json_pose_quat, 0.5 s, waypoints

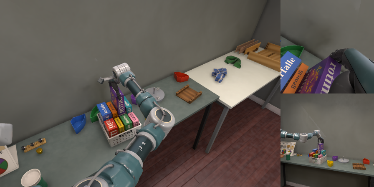R 703 -298 281, 0 -2 -100, 97 23 0, 96, tips 15 -14 122, 21 107 122, 4 106 125, -13 106 122, -28 101 104. Base. Camera -78 -241 921, 74 -20 -65, -26 -96 -1
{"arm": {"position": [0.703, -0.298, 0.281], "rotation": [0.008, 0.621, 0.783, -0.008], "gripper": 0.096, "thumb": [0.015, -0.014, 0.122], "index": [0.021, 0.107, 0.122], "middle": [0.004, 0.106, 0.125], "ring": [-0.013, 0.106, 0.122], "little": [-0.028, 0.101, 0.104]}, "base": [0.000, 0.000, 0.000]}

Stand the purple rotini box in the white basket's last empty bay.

{"arm": {"position": [0.703, -0.298, 0.264], "rotation": [0.009, 0.618, 0.786, -0.012], "gripper": 0.091, "thumb": [0.013, 0.007, 0.126], "index": [0.022, 0.095, 0.126], "middle": [0.004, 0.095, 0.127], "ring": [-0.012, 0.101, 0.123], "little": [-0.028, 0.102, 0.103]}}
